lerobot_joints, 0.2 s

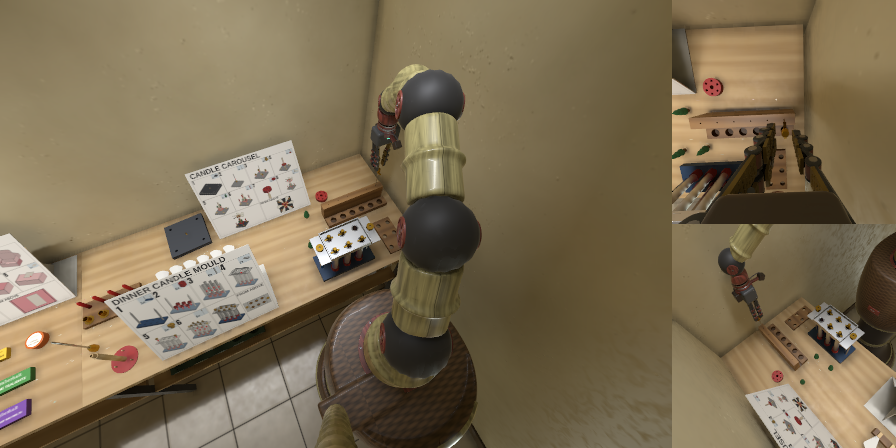R joints 28 34 31 65 0 49 -27, 648 -320 1025, 1 -1 -100, 0 -100 1, 26. Torso joints 367. Base. Camera 41 158 1842, 45 -21 -87, -43 -90 0
{"j1.pos": 27.5, "j2.pos": 33.5, "j3.pos": 31.5, "j4.pos": 65.1, "j5.pos": 0.0, "j6.pos": 49.0, "j7.pos": -27.5, "grip.pos": 19, "t1.pos": 367.2, "forward.pos": 0.0, "left.pos": 0.0, "turn_left.pos": 0.0}

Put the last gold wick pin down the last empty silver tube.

{"j1.pos": 27.5, "j2.pos": 34.9, "j3.pos": 31.5, "j4.pos": 64.3, "j5.pos": 0.0, "j6.pos": 48.5, "j7.pos": -27.6, "grip.pos": 16, "t1.pos": 367.2, "forward.pos": 0.0, "left.pos": 0.0, "turn_left.pos": 0.0}
